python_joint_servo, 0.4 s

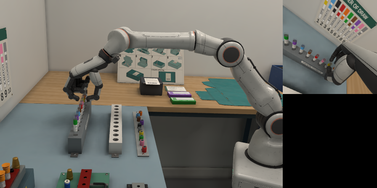R joints -17 35 58 -10 56 -23, 805 260 103, 4 2 -100, 92 38 4, 11, tips 24 44 154, 25 90 157, 9 62 105, -14 57 94, -31 55 85. Torso joints 337. Camera 268 1183 514, 29 -90 -33, -95 -32 6
arm.servo_j([-0.289, 0.604, 1.008, -0.172, 0.984, -0.405])
arm.gripper.move(0.011)
arm.move_thumb(0.024, 0.044, 0.154)
arm.move_index(0.025, 0.090, 0.157)
arm.move_middle(0.009, 0.062, 0.105)
arm.move_ring(-0.014, 0.057, 0.094)
arm.move_little(-0.031, 0.055, 0.085)
torso.move(0.337)

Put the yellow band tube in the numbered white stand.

arm.servo_j([-0.289, 0.605, 1.010, -0.171, 0.979, -0.404])
arm.gripper.move(0.003)
arm.move_thumb(0.024, 0.049, 0.154)
arm.move_index(0.025, 0.085, 0.157)
arm.move_little(-0.030, 0.055, 0.085)
